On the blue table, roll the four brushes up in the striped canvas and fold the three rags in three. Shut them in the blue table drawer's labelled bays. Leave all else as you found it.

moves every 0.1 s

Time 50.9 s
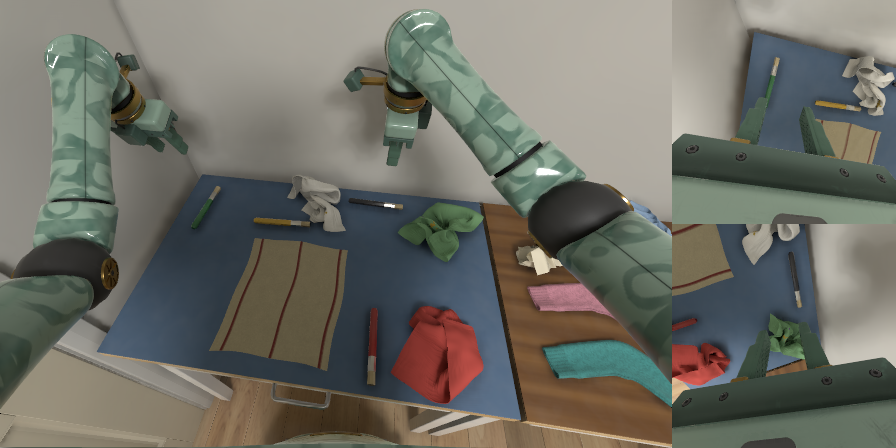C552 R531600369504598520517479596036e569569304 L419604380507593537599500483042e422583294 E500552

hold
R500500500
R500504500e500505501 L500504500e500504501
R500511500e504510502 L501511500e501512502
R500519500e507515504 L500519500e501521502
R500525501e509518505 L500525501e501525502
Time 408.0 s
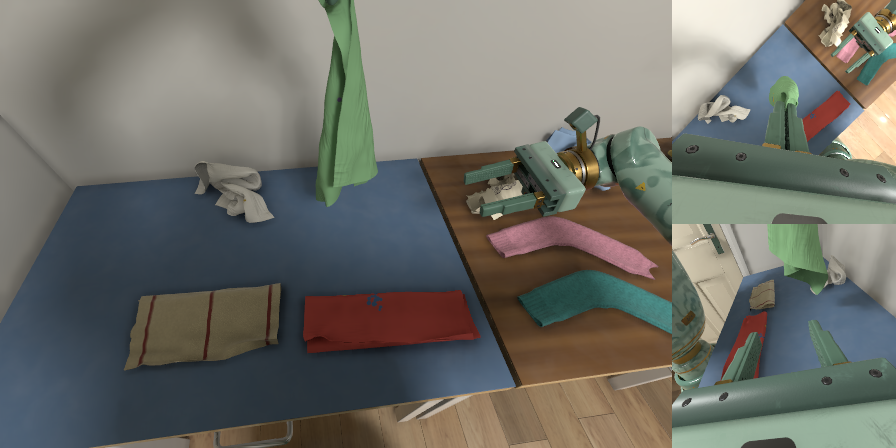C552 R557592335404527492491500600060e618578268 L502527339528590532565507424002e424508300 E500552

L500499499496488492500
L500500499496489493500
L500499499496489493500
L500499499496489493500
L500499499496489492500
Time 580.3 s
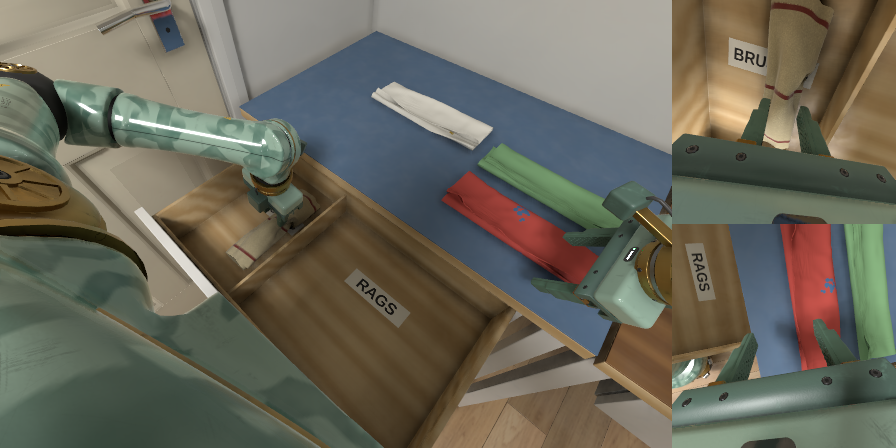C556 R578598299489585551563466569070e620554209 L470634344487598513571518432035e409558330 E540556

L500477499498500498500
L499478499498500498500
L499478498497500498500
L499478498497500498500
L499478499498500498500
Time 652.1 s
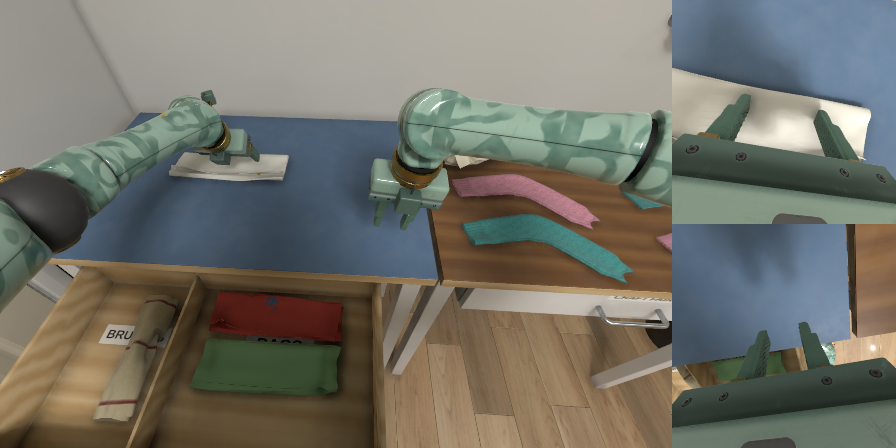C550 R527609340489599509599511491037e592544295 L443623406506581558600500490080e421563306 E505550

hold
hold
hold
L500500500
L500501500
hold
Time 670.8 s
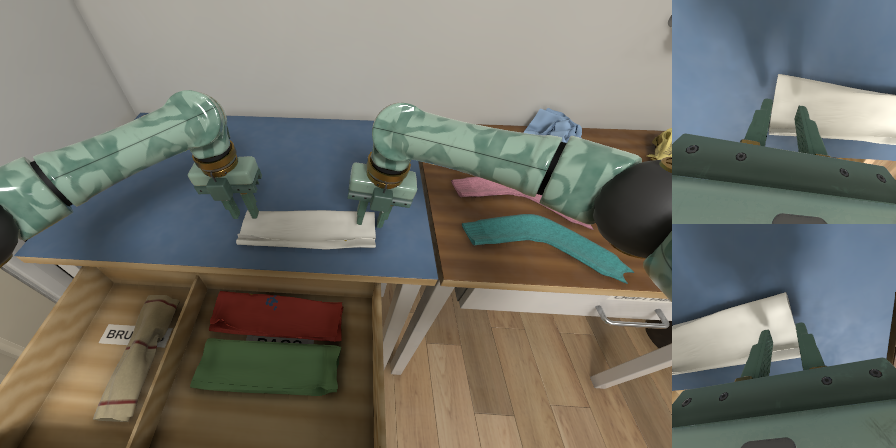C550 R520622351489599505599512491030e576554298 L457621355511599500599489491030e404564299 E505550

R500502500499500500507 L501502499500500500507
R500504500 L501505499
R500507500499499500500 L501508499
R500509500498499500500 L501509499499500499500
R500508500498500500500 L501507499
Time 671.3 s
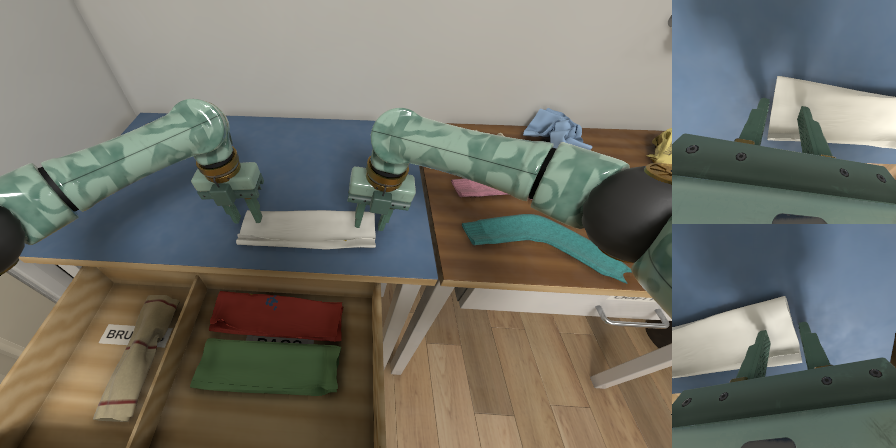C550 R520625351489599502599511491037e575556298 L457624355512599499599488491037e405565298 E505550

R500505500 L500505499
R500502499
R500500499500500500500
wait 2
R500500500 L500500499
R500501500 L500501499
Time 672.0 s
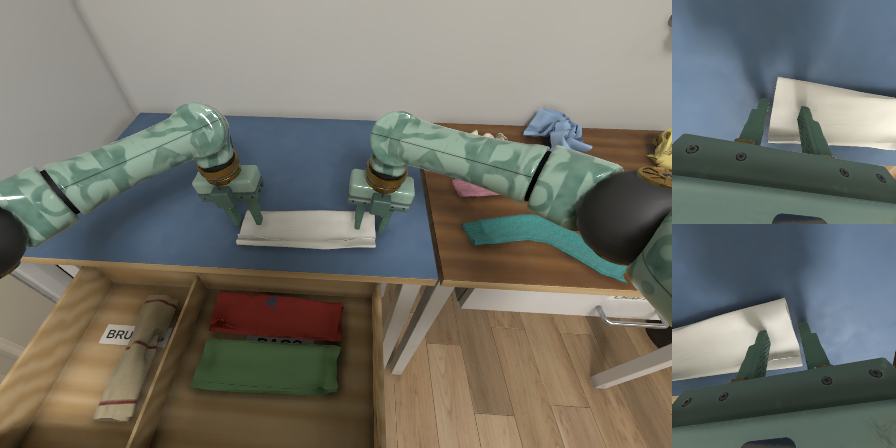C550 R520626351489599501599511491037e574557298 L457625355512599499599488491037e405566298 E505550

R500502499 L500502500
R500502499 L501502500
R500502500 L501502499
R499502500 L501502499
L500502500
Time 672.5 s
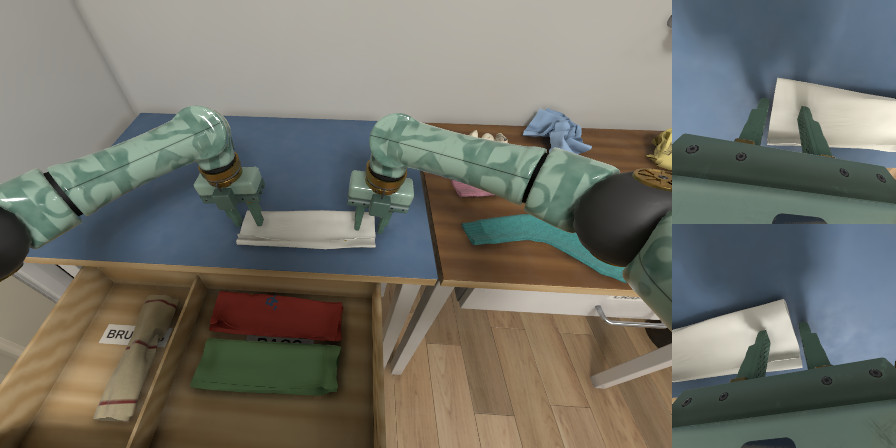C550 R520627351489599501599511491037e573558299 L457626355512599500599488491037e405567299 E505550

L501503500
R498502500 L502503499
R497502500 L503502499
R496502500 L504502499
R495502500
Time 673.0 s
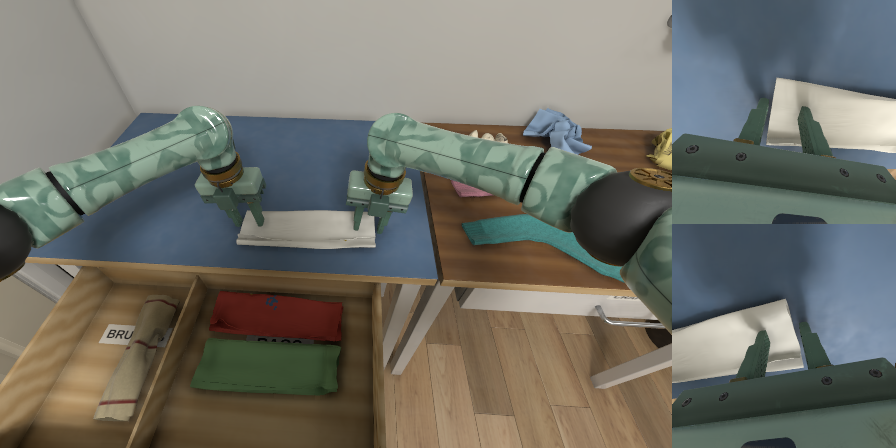C550 R519627351490599501599510491038e572557299 L458626355511599500599489491038e406567299 E505550

R495501500 L505502499
R496501500
R497501500 L505501499
R497501500 L506501499
R496501501
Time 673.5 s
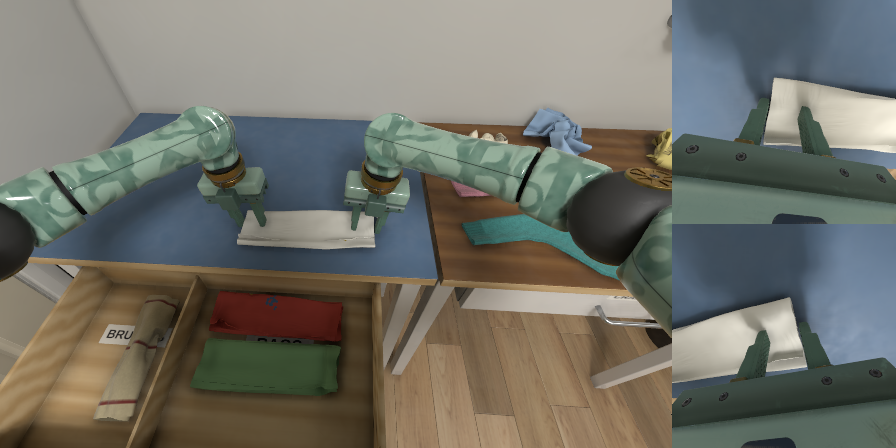C550 R518627351490599501599511491038e571557299 L459626355511599499599489491038e406567299 E505550

L503501500
hold
hold
R499502500500500501496 L502502500500500500496
hold
R498502500500500501496 L502501500500501499496
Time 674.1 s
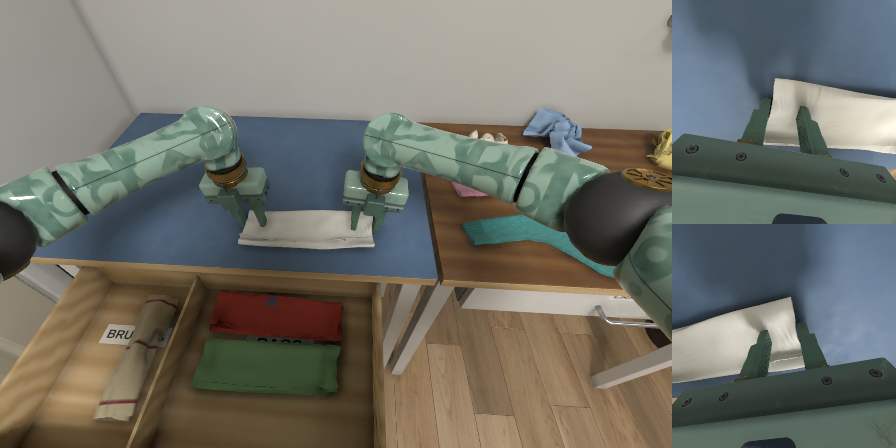C550 R517627351489599501599511490034e571558299 L459626355511599499599489491034e407567299 E505550

R498501500500500500496 L503501500
R497501500 L502502500500500499496
R497501500500500501496 L503502500
R498502500 L502501500500500500496
R498502500500500501496 L503501500
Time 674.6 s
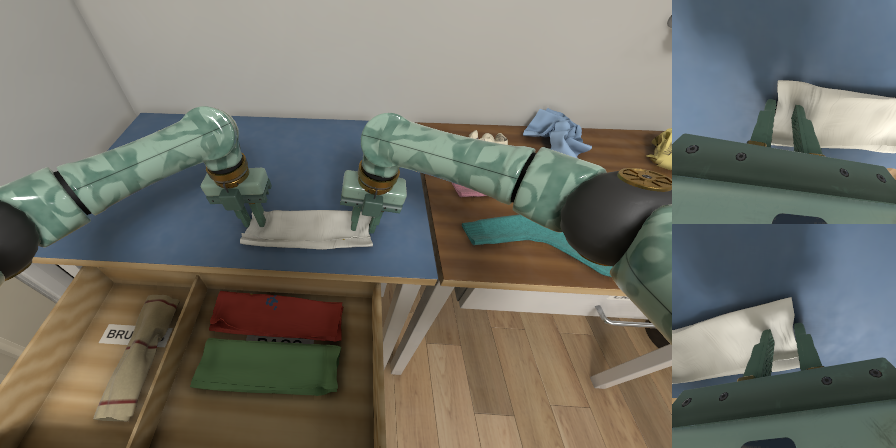C550 R517627351489599501599511490027e570558299 L460627355511599499599489491022e407567300 E505550

L502502500500500500496
R498501500500500500496
L500502500500500499496
R499502500500499500496
L500502499500500500496
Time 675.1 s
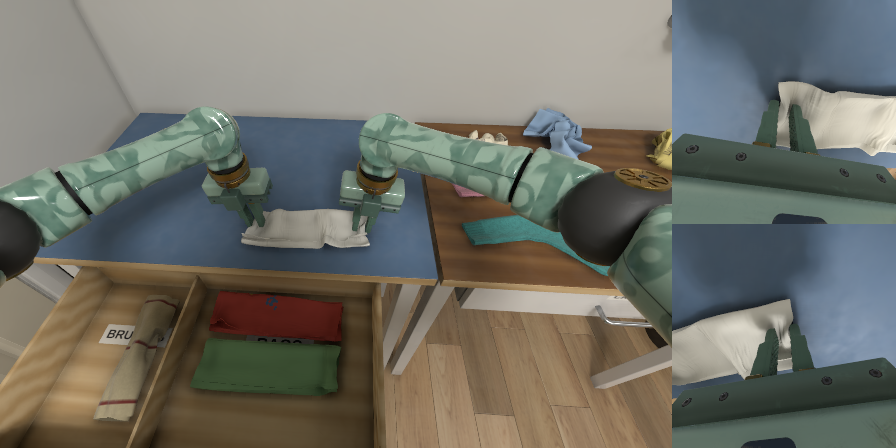C550 R516627351489599501599511491016e569558299 L461627355512599499599488491015e407567299 E505550

R500502500500500501496
L500502500500500500497
R501502500500500500496
L500502500500500500497
R500502500500500500497
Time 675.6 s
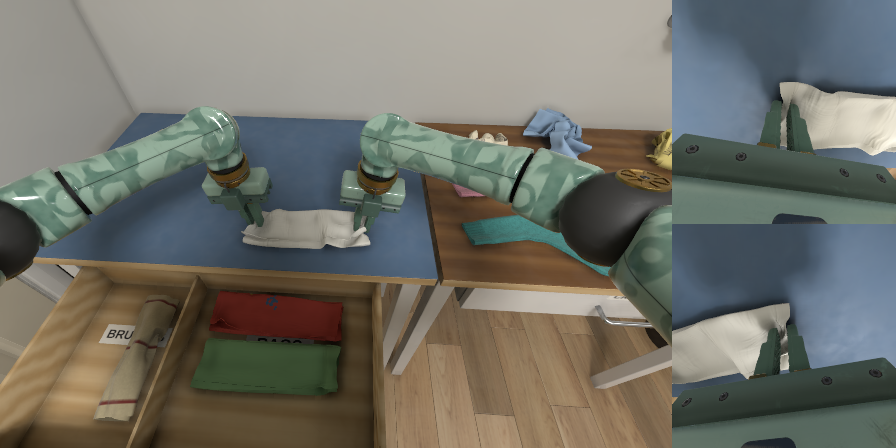C550 R516627352488599501599512491011e570558299 L461626355512599500599488491009e407567300 E505550

hold
hold
R501500500 L500501499
R501497500500500499500 L500498499
R500494499 L500494500
R500490499500500500497 L500490500
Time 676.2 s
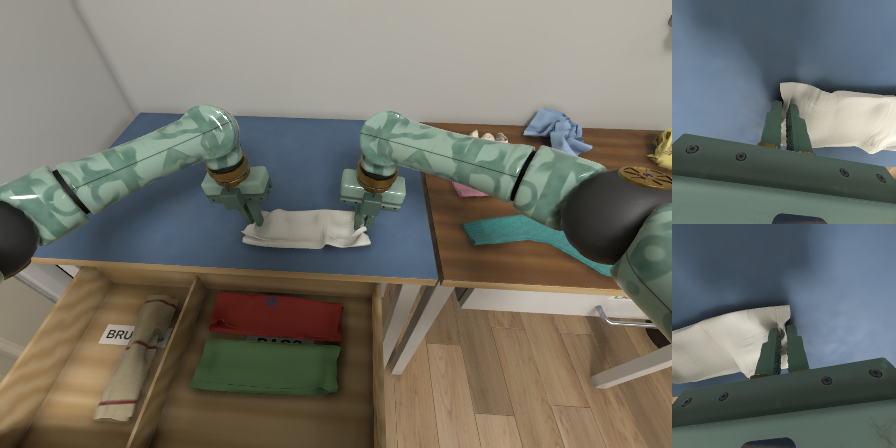C550 R516626351489599501599511491009e570557299 L461625354512599499599488491008e407566299 E505550

R501488499 L500488499499500501497
R500488500500500500500 L500488499
R499489500 L500489500
R500489499 L499489500
R500489499 L500489500500501500497
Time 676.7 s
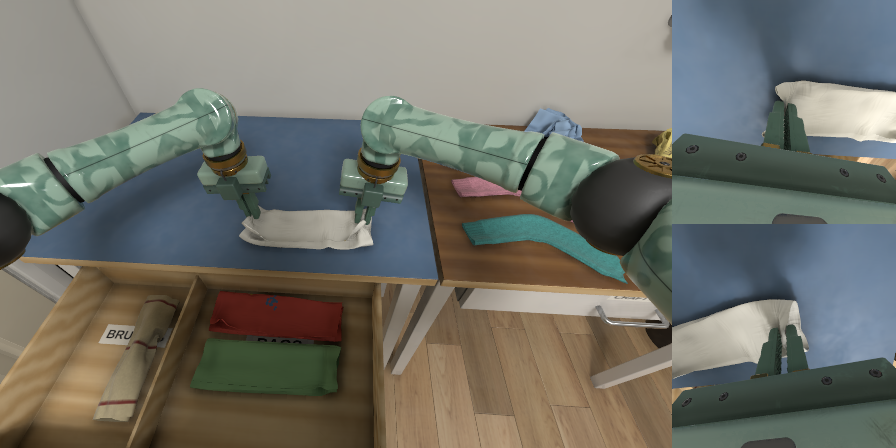C550 R516620351489599501599511491008e571554299 L461619355511599499599489491004e407563300 E505550

R500489499 L501489499
R500491499 L501491499
R500494500 L500493500500500500505
R500496500
hold
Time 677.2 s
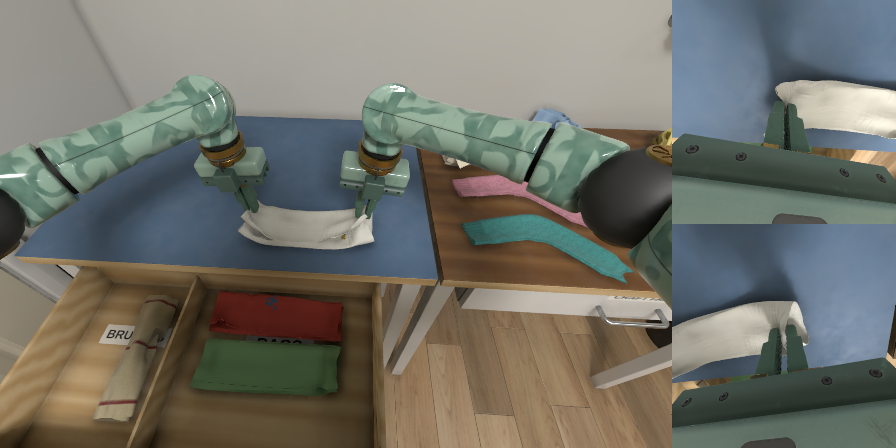C550 R516616351489599501599511491008e572552300 L461615355511599498599489490004e407561301 E505550

L500500499
hold
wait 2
R500498499 L500497499
R500495498 L499494498500499500500
R501492496500499500500 L498491497
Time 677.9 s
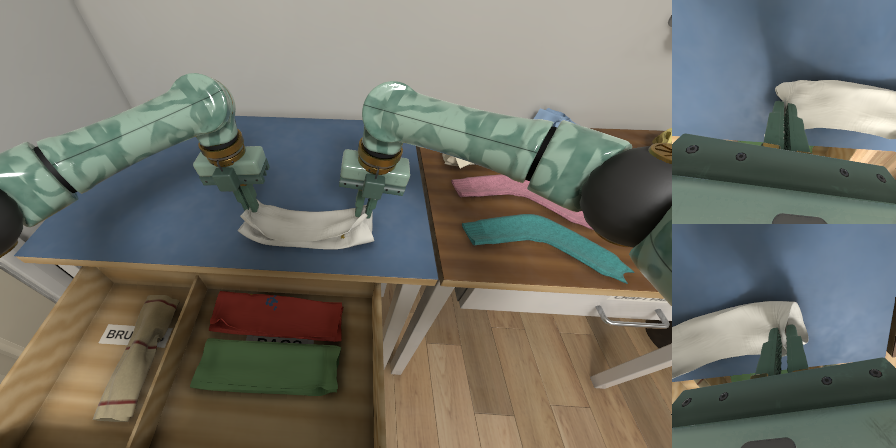C550 R516615351489599501599511491008e572551300 L461614354511599498599489491004e406560301 E505550

R502490495 L498490496500499500500
R501489496500499499500 L499488496
R501489496 L499488496500499500500
R501489496500499500500 L498488496500498499500
R501489496 L498489496
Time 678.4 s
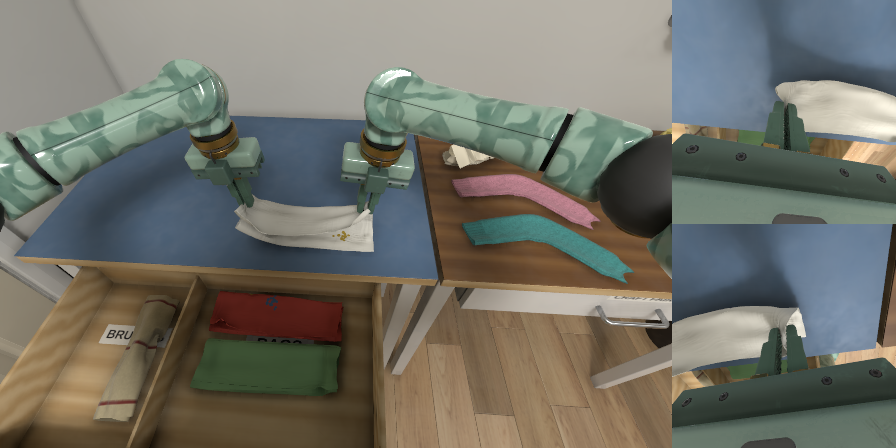C550 R516610349489599501599511492008e575548300 L460609352511599499599489493004e403557300 E505550

R501491496500499500500 L499490498500499500500
R501493497 L499493498
hold
L500499499
hold
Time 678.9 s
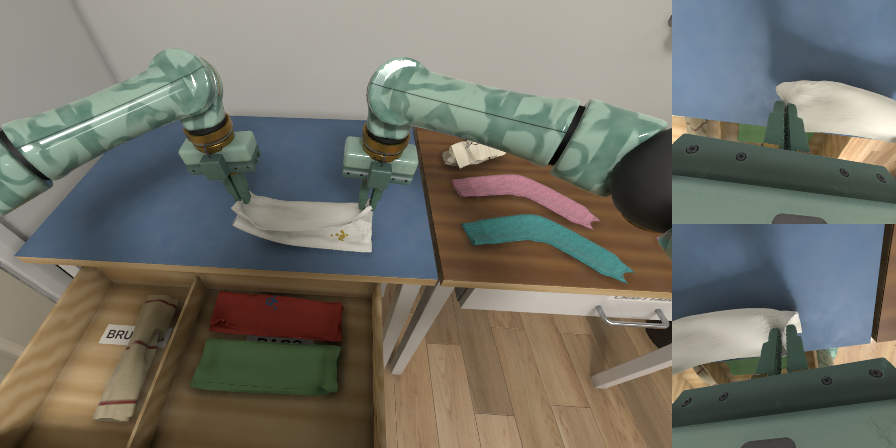C550 R517607348489599501599511493008e576546300 L460606352511599499599489494004e402556300 E505550

hold
hold
R499502500 L500501500
R499504500 L500504501501500500500
R500507501 L500507501
R500509501500501500500 L501509501500501500500
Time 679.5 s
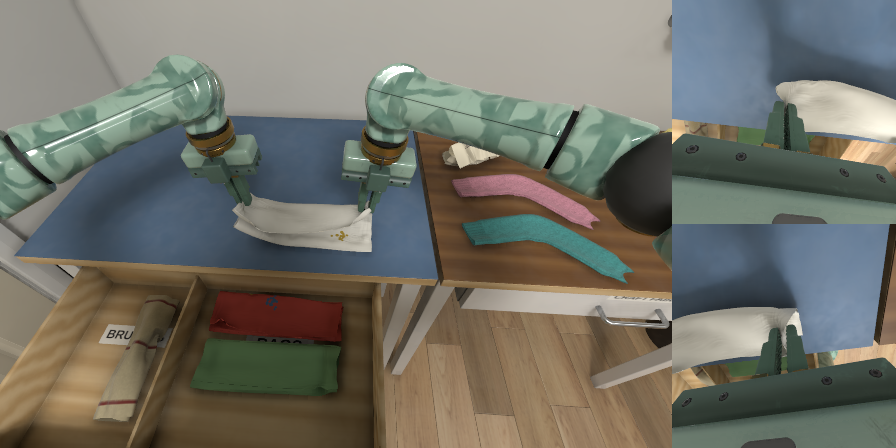C550 R517610349489599501599511493008e575548300 L460608352511599499599489493004e403557300 E505550

R500510501 L501510501
R500510501500501500500 L500510501501501500500
R500510502500501501500 L500510501501501500500
R500509502 L500510502
R500510501500501500500 L500510502500501500500
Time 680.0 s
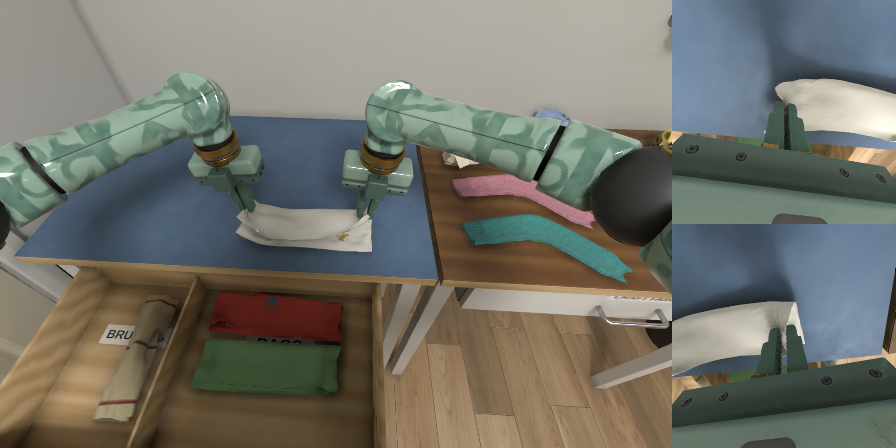C550 R517615350489599501599511491008e574551299 L460614353511599500599489492004e404560300 E505550

R500510500 L500510501
R500510500 L500510500
R500510500 L500509500
R500510500 L499510500
R500509499 L499510500
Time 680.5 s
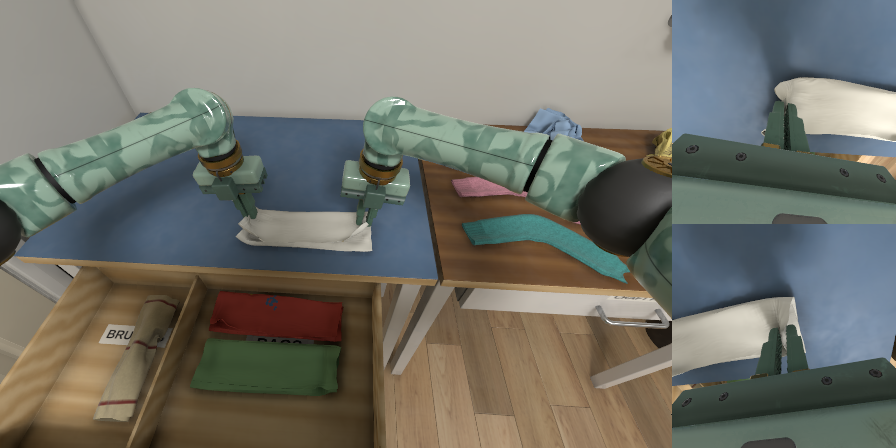C550 R517621350489599501599511491008e573554299 L460620354511599499599489491004e405563299 E505550

R501509499 L500510500
R501510499 L500509500
R501508499 L499508500
R500505499 L499506500
R500503500
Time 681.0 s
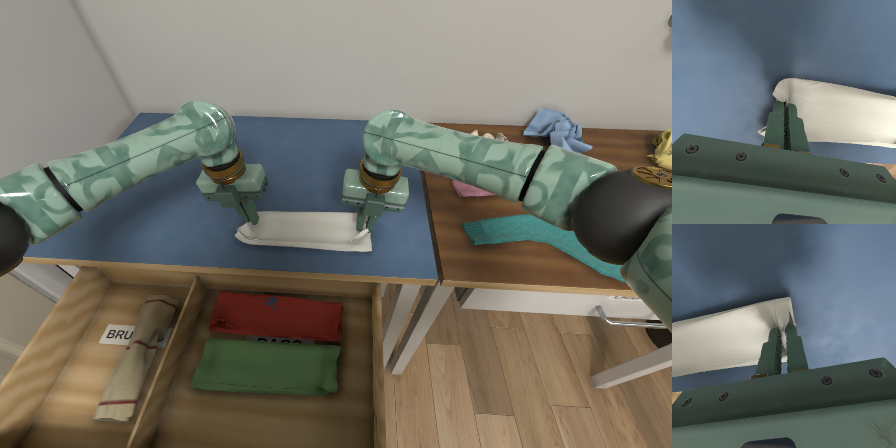C550 R517625350489599501599511491008e572557299 L459624354512599499599488491004e406565299 E505550

R500501500
hold
hold
R502499499500501500530
R504499499
R506499499
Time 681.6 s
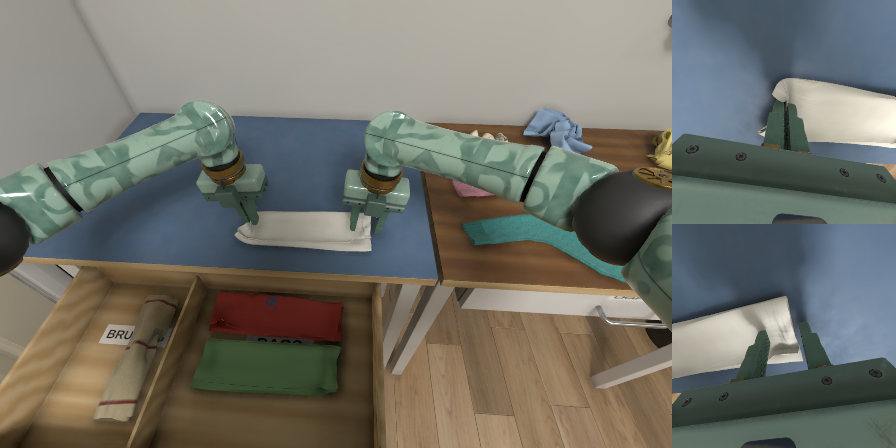C550 R518625350489599501599511490038e573557298 L459624354511599500599489491004e406565299 E505550

R508498499
R509498499
R509498499
R507498499
R505497499
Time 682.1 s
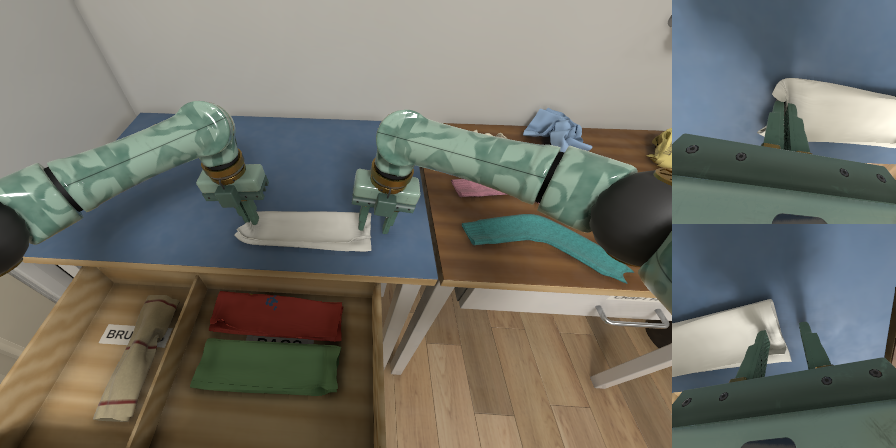C550 R522625349489599501599511490038e577557298 L459624354511599500599489491004e406565299 E505550

R502495499
R499493499
R497492500
R496492500
R496494500
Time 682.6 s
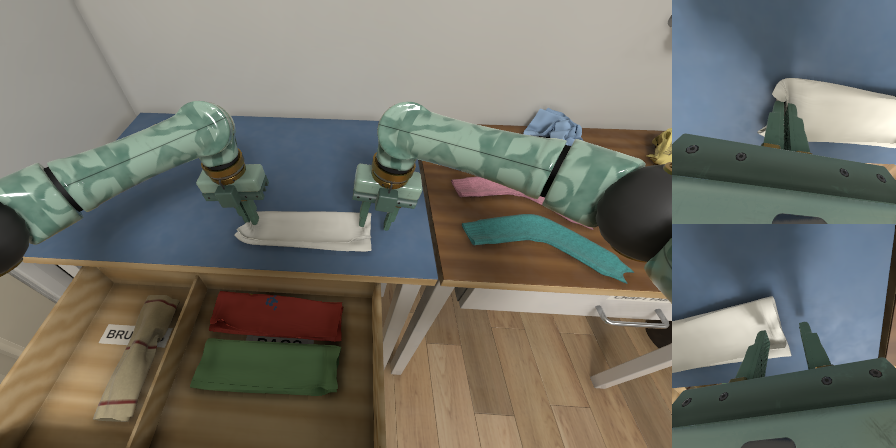C550 R522621349489599501599511490038e577555298 L459624354511599500599489491004e406565299 E505550

R497496500
R499497500
hold
hold
hold
R499502499501500501500
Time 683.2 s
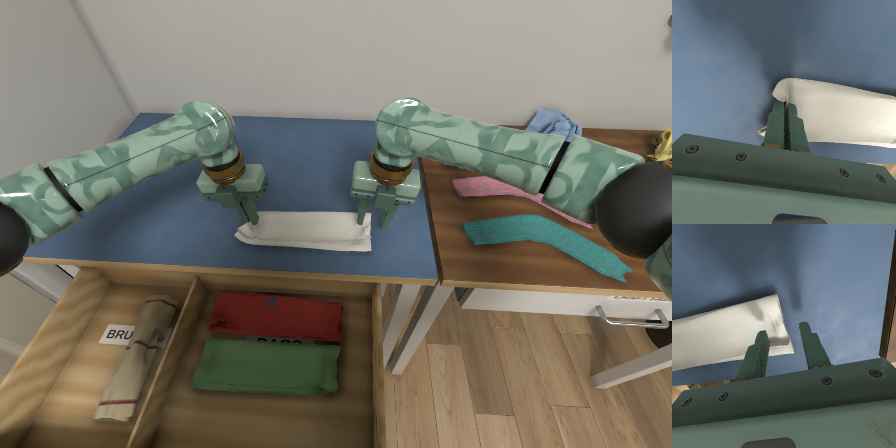C550 R521620349489599501599511490038e577554298 L459624354511599500599489491004e406565299 E505550

R497504499
R496506500500500502500
R495507500500500502500
R495508500501500502500
R494507500501500503500
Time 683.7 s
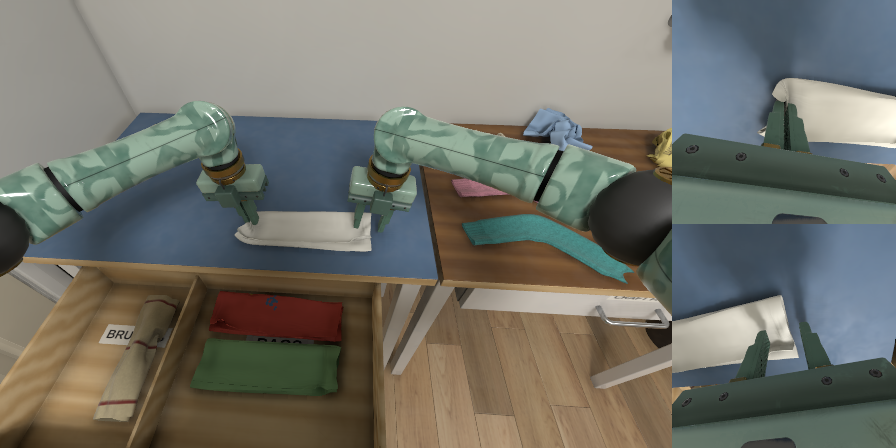C550 R519624349486599502598514490038e576557298 L459624354511599500599489491004e406565299 E505550

R495506499
R497505499500500501500
hold
R499500500
hold
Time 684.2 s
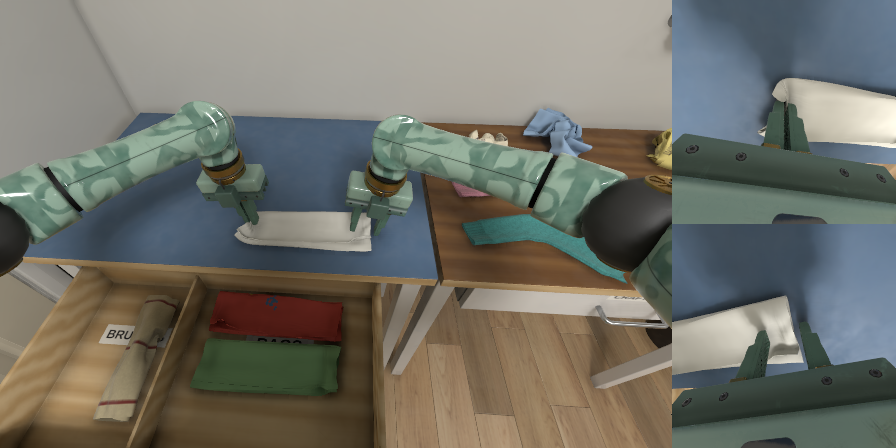C550 R517626349484599502598516490038e576559298 L459624354511599500599489491004e406565299 E505550

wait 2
R500500499
R500502500
R500502500
R499502500
R499502499
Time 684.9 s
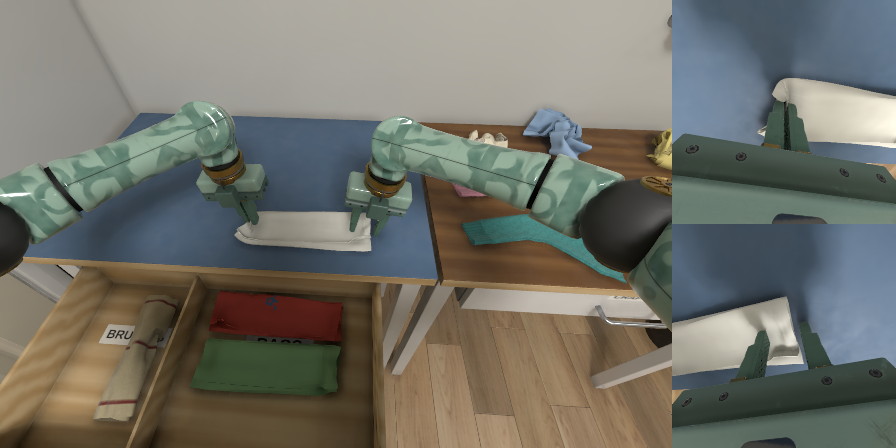C550 R517627350484599502598516490038e575559298 L459624354511599500599489491004e406565299 E505550

hold
hold
R498502499
R497502500
hold
R496501500
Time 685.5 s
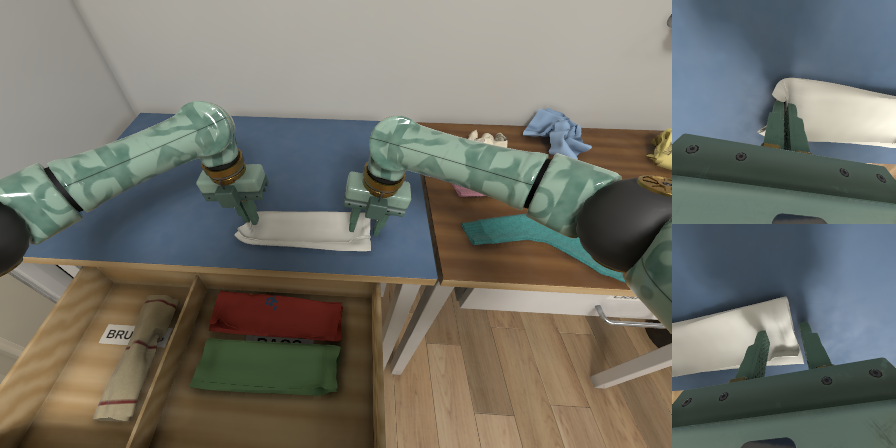C550 R517627350485599502598515490039e574559298 L459624354511599500599489491004e406565299 E505550

hold
R497501500
R497501500
hold
R497501500
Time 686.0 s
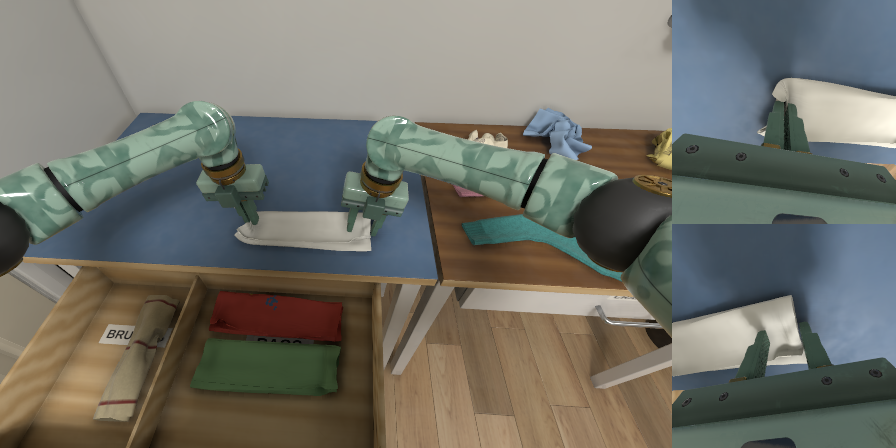C550 R516627350484599502598516490039e574559298 L459624354511599500599489491004e406565299 E505550

R498501500500500501497
R498501500500500501509
hold
hold
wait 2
R499502500501500501496
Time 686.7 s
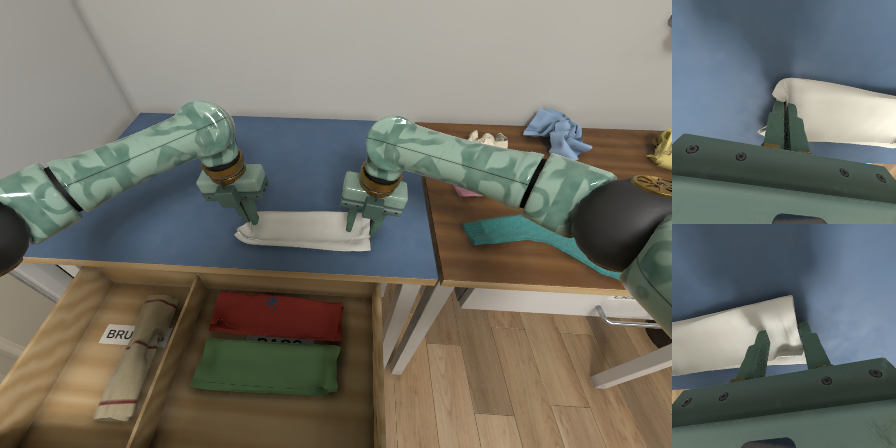C550 R515627350484599502598516490038e573559298 L459624354511599500599489491004e406565299 E505550

hold
R499501500500500500496
R498502500
R498501500500500501496
R498501500
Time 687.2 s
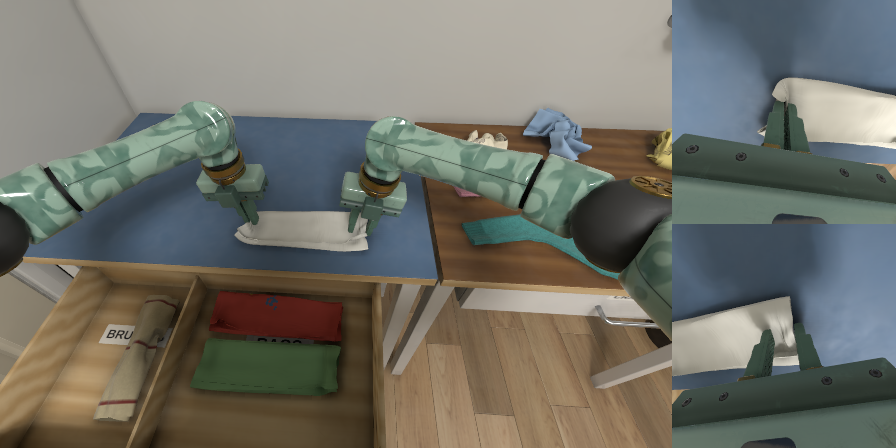C550 R515627350483599502598517490026e573559298 L459624354511599500599489491004e406565299 E505550

R498501500500500500496
hold
R498501500501499500496
hold
R499501500500500501496
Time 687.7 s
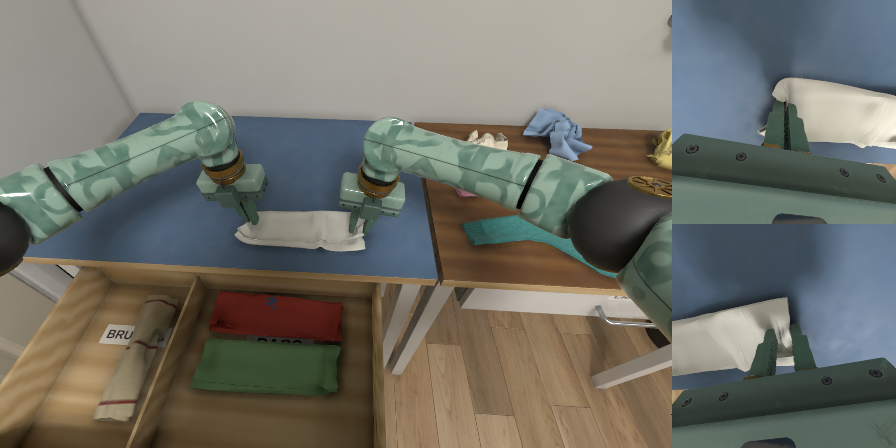C550 R514627350484599502598516491019e573559298 L459624354511599500599489491004e406565299 E505550

hold
R500502500500500500496
hold
R500501500500500500497
hold
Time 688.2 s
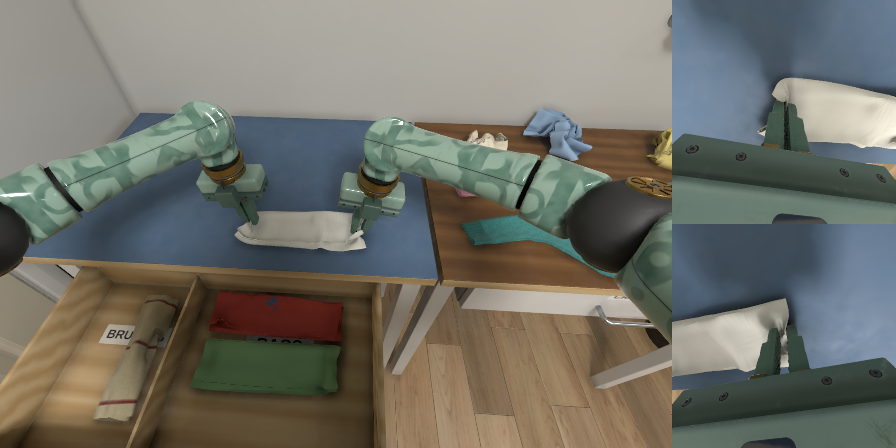C550 R514627350483599502598517491010e572560298 L459624354511599500599489491004e406565299 E505550

R500501499500500500497
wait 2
R500499500 L500499499
R500497499 L500497499
R500494499 L500494499
R501491500500500499500 L500492499
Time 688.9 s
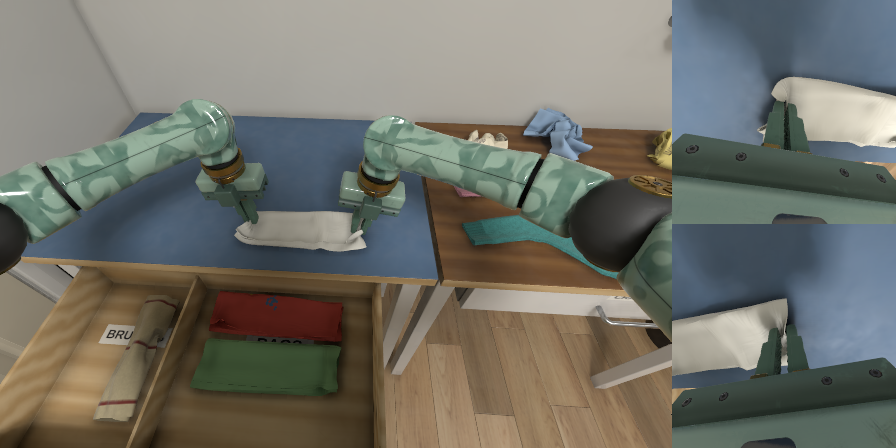C550 R514626349484599502598517491009e573559298 L459623354511599500599489491004e405565299 E505550

R501490500 L500492499
R500490499 L500492499
R500490499500500499500 L500492499
R500490499 L500492499499501500500
R500490499500500499500 L500492499
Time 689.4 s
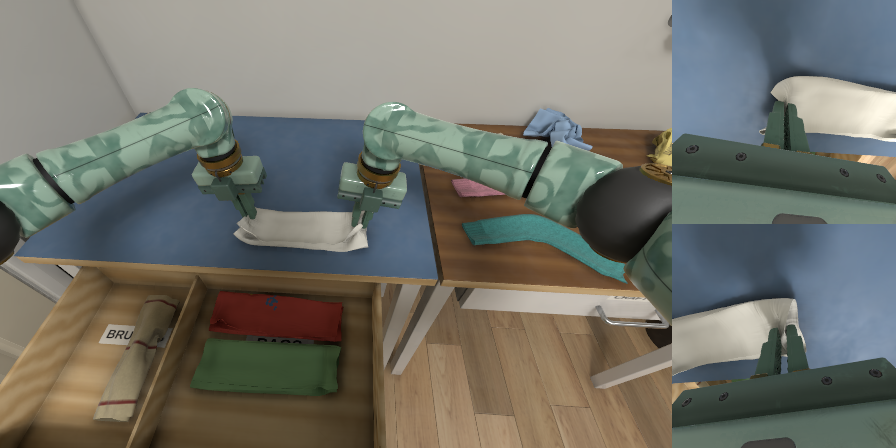C550 R514621350485599502598515491009e573556299 L459619354511599499599489491004e405563299 E505550

R501490500 L500492499
R501492499 L500494499
R500494499 L500495499
hold
R500498500
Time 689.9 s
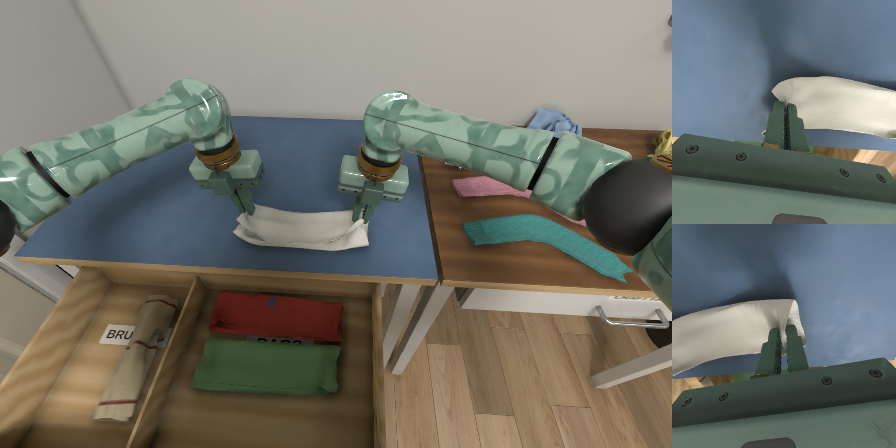C550 R514618350486599502598515491009e574554299 L459616354511599499599489490004e404561300 E505550

hold
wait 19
R500497499 L500497500
R500494499500500499500 L501494499
R500491499 L501491499
R500489499 L500489499
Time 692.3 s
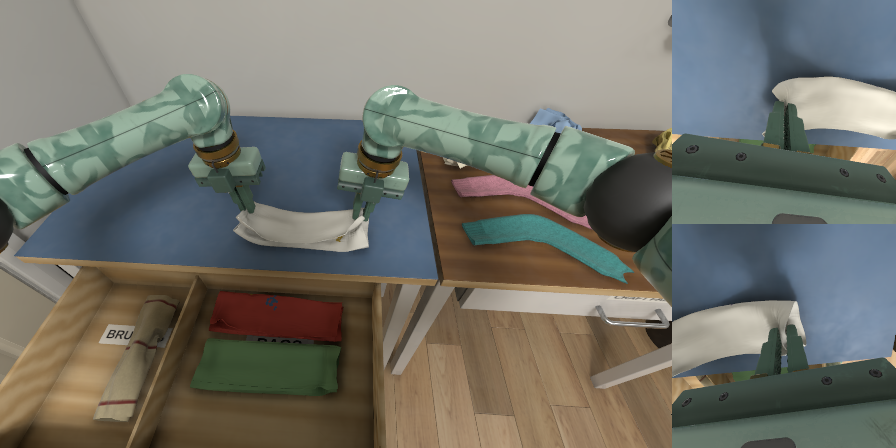C550 R515616350486599502599514491009e574553299 L460615353511599499599489490004e404560300 E505550

R500488499 L500488499
R500488499 L500488499
R500488499499500500500 L500488499
R500488499 L500488499
R500488499 L500488499
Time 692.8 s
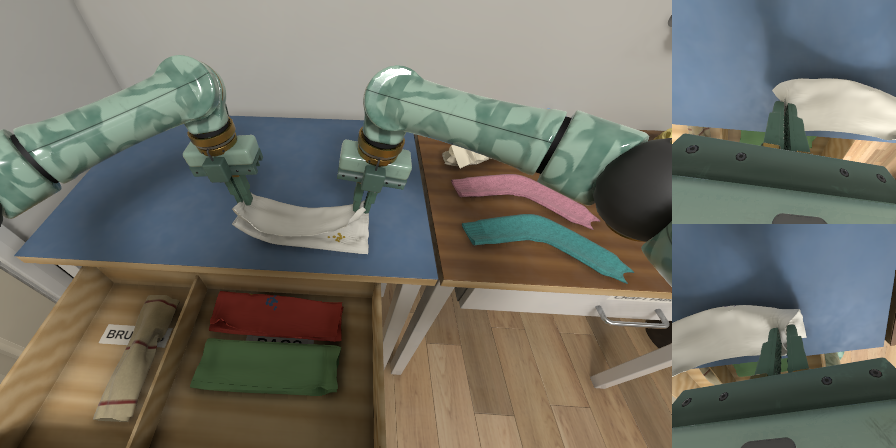C550 R514609349486599501599514490009e574549300 L459608353511599499599489490004e404557301 E505550

R500488499 L501488499
R500490500 L501491499
R500493499 L500493499
hold
L500498499501499500500
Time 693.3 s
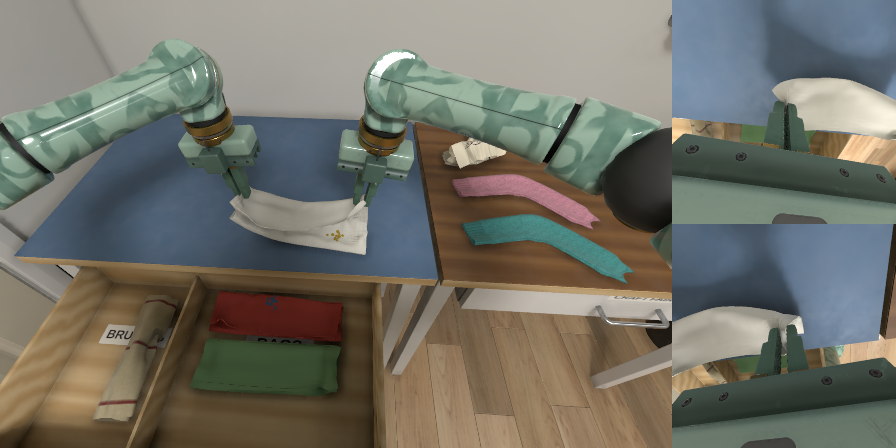C550 R514605349486599501599514490009e574547300 L460604353511599499599489490004e403555301 E505550

hold
L500500499500500500500
R500499500
R500500500 L500500500
R500502500 L500502500
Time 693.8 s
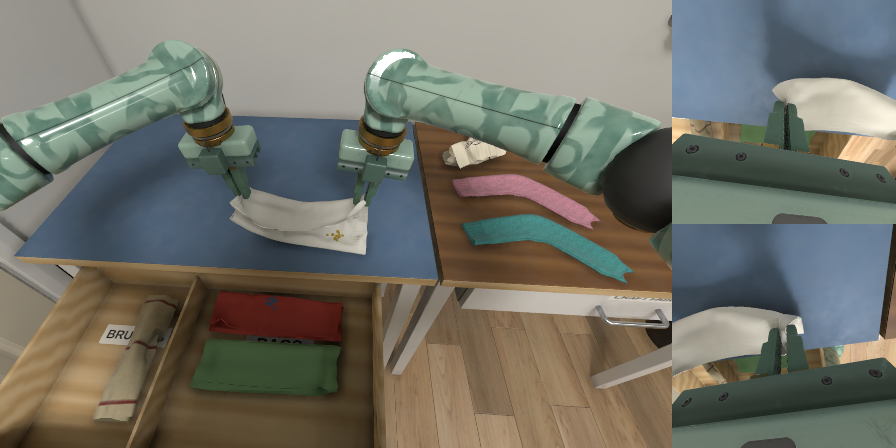C550 R514605349486599501599514490009e574547300 L460604353511599499599489491004e403555301 E505550

R501506500 L500505500
R501509500 L500509500
R501511500500500499500 L500511500
R501511500 L500511499
R501511500 L499511499
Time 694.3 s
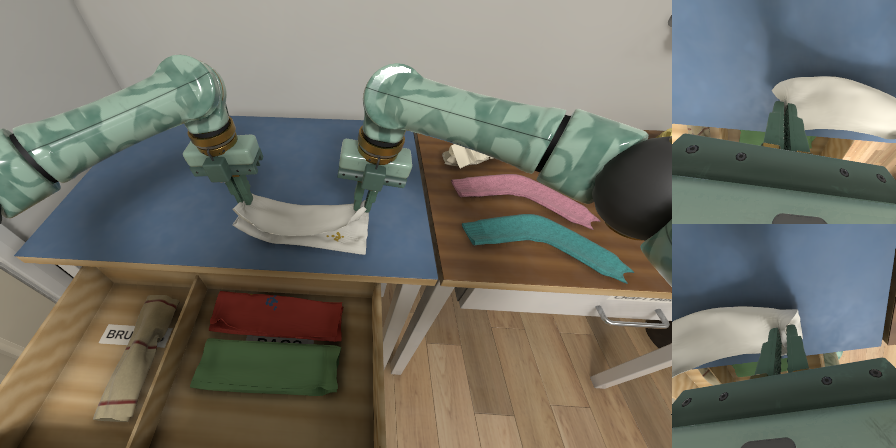C550 R515610350487599501599513490009e574549300 L460609353511599499599489491004e404557300 E505550

R501511499501500500500 L499511500
R501511500 L500511500
R501511500 L500511500500501500500
R500511500500500499500 L500511499
R500511499 L499511499
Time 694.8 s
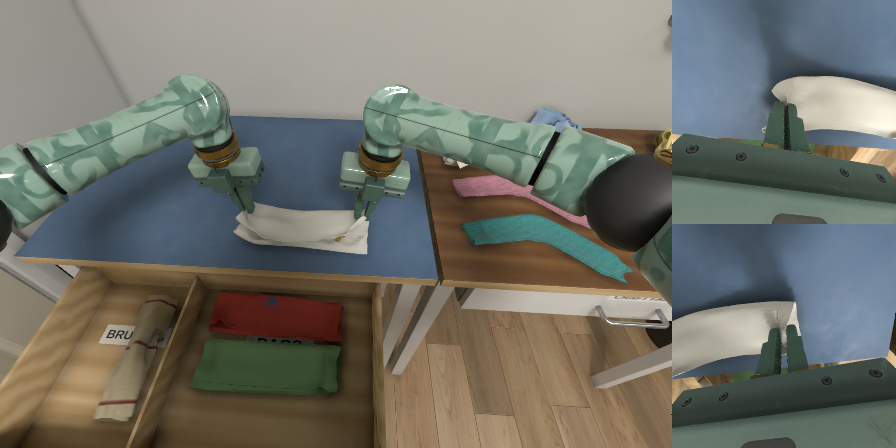C550 R515616350488599501599512491009e573553299 L459615353511599499599489490004e404561300 E505550

R500511499 L499511500
R501511499 L500510500
R501511499 L500510499
R501511499 L499511499
R501510499 L499510499
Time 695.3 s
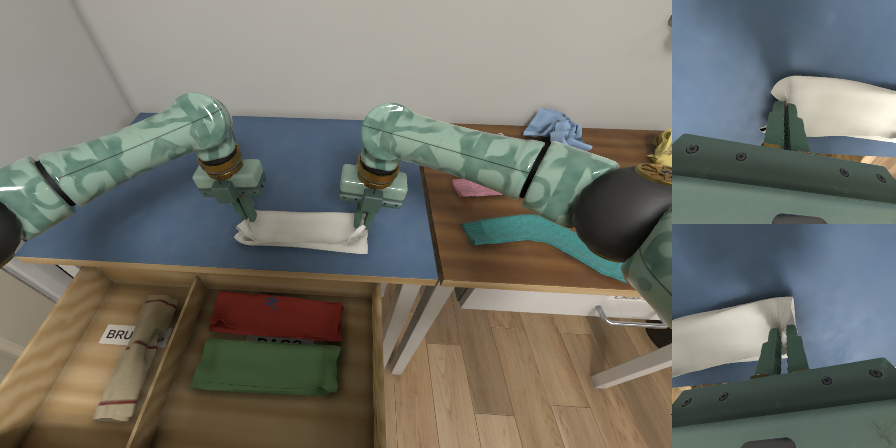C550 R516622349488599501599512491009e572557299 L459621353511599499599489490004e405564299 E505550

R501508499 L499507500
R500505499 L500505500
R500502499
hold
hold
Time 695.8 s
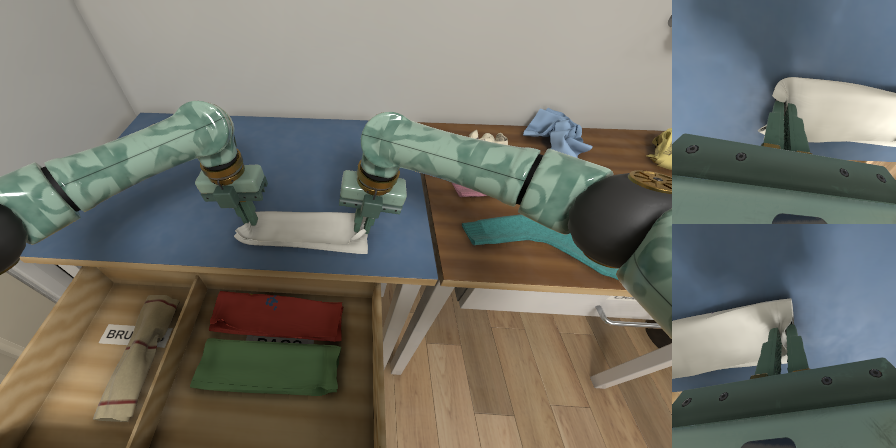C550 R516625349488599501599512491009e572558298 L459624353511599499599489490004e405565299 E505550

R502499500500500499539
R504499499
R507499499
R509498499500501499500
R509498499
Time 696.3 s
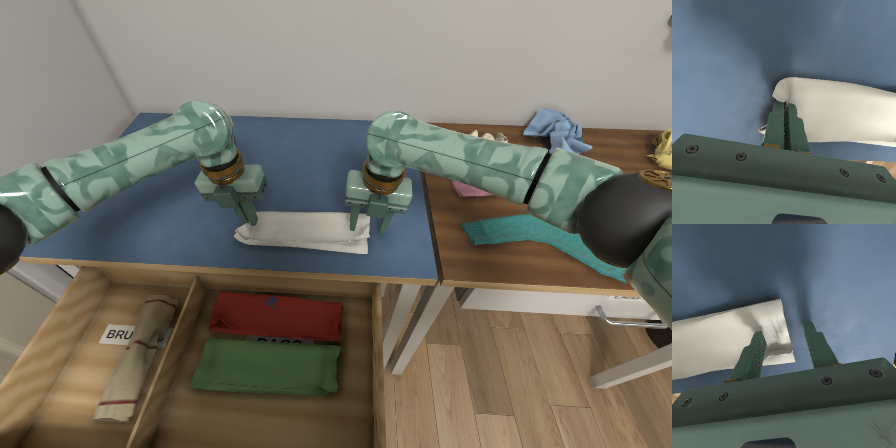C550 R518625349490599501599510490048e574558298 L459624353511599499599489490004e405565299 E505550

R509498498500500499500
R509498498
R507498499500500499500
R503497499
R499496499
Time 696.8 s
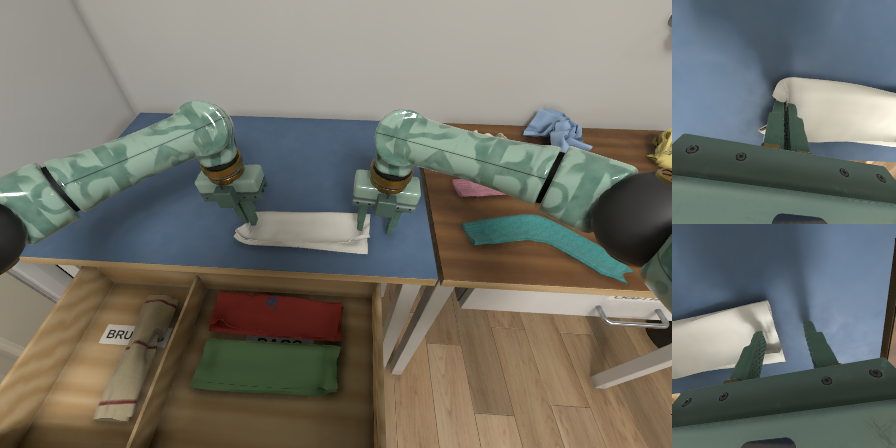C550 R522624349491600501599509490048e577557298 L459624353511599499599489490004e405565299 E505550

R496494499
R494493499
R493493499
R493494499
R494495499
